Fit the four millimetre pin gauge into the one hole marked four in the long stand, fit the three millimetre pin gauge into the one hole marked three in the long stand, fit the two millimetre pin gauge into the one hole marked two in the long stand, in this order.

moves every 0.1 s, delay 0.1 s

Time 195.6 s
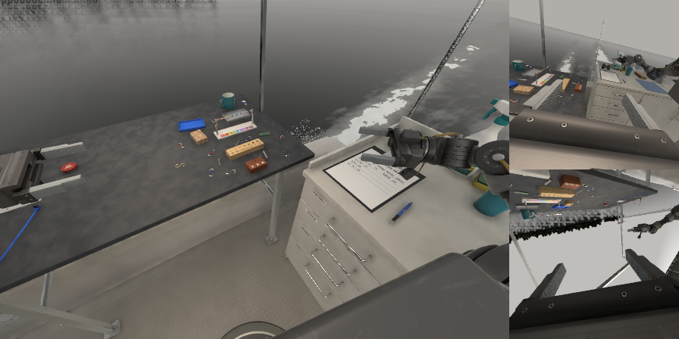C545 R574582358405507530471507405110e640594274 L406569324586507550550501414110e350589229

hold
B505500500
B517500500
B529500500
B531500500
B521500500
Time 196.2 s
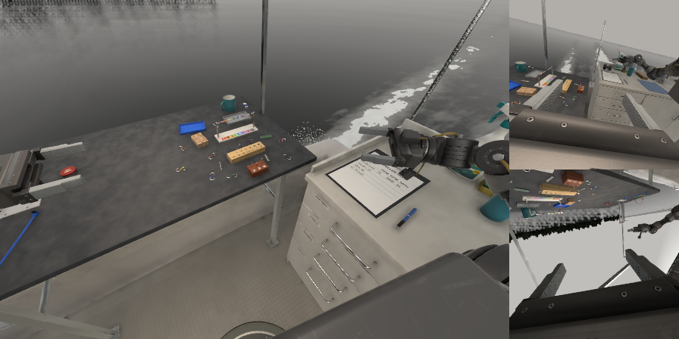C545 R574582358405507530471507405110e640595273 L406569324586507550551501414110e350589228

hold
hold
hold
hold
hold
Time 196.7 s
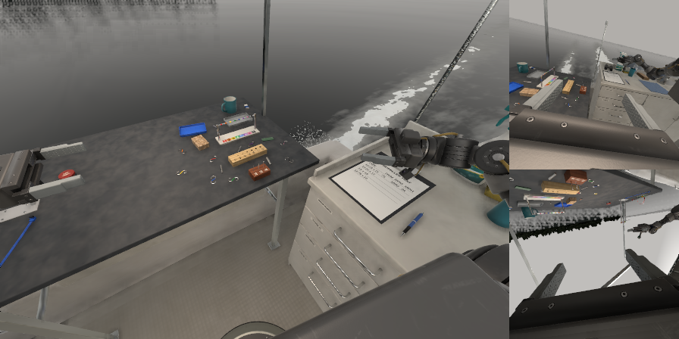C545 R574582358405507530471507405110e639595276 L406569324586507550550501414110e350589231

hold
hold
hold
hold
hold
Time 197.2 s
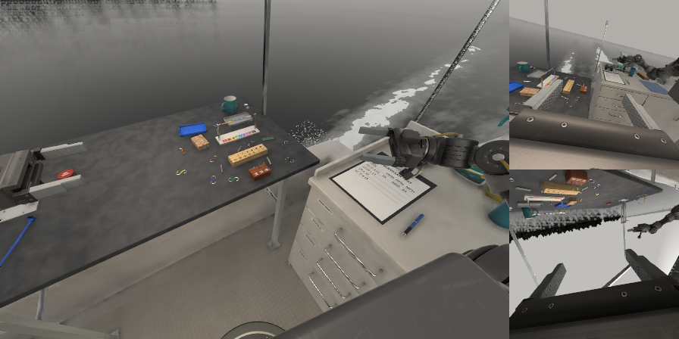C545 R574582358405507530471507405110e640595275 L406569324586507550550501414110e350589230

R496502503495501500460
R492502504489502500460
R487504506480504501460
R482506509472507501460
R477509513465510502460
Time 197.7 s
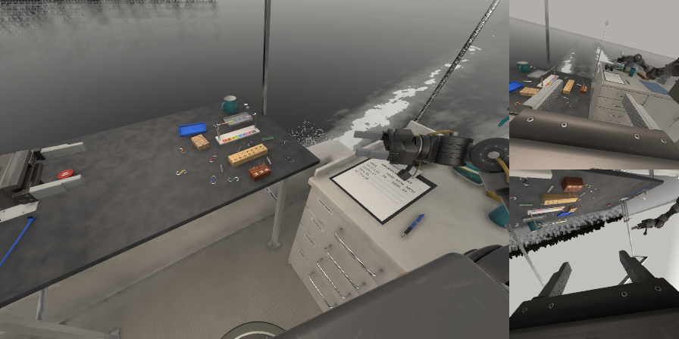C545 R570584360406512532467487406082e639595276 L406569324586507550550501414110e350589230

R473510515462512502460
R471512515461514503460
R470512516460516504464
R470513516461517504500
R470513516462518504500e488494531
